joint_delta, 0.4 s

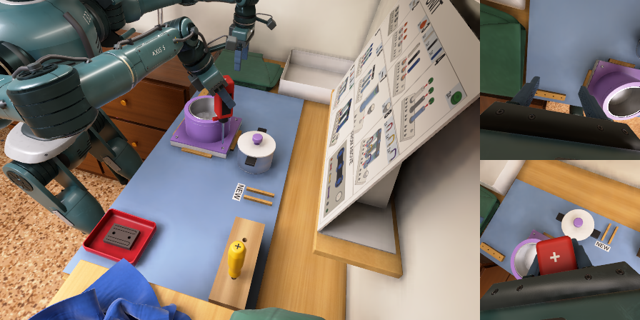R joints 107 15 -95 101 81 -64 51, 476 79 222, 41 34 -84, 64 -77 0, 42. L joints 91 68 -78 102 93 -102 33, 436 365 182, -1 0 -100, 0 -100 0, 76. Torso joints 388. Base. Camera 662 -544 654, -15 68 -71, 96 28 7

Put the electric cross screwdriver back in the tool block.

R516492506496503475543490 L500500500501500501500500 B500500500
